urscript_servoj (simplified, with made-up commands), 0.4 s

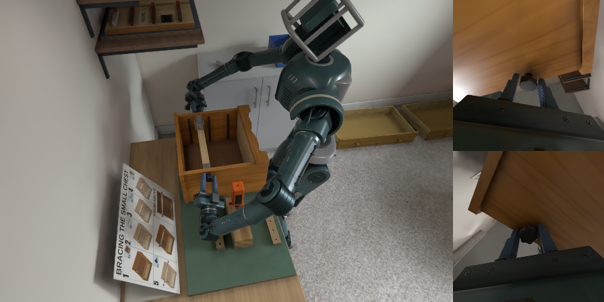R joints 62 27 -85 47 -10 83 19, 515 -69 979, -25 97 0, -64 -16 -75, 39. L joints 65 64 -114 66 23 93 6, 415 316 979, 12 -97 20, 78 21 58, 39. Torso joints 454. Base. Camera 297 946 1850, 5 -67 -75, -100 -8 0
right: servoj([1.0876, 0.4747, -1.4899, 0.8229, -0.1778, 1.4555, 0.3287])
right: rq_move(165)
left: servoj([1.1293, 1.1190, -1.9904, 1.1572, 0.4024, 1.6291, 0.1055])
left: rq_move(165)
set_torso([0.454])
set_base([0.000, 0.000, 0.0000])

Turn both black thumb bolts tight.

right: servoj([1.0455, 0.4683, -1.3816, 0.8207, -0.2701, 1.4666, -0.1616])
left: servoj([1.1189, 1.1609, -2.0273, 1.2420, 0.5143, 1.5627, 0.5589])
set_base([0.000, 0.000, 0.0001])
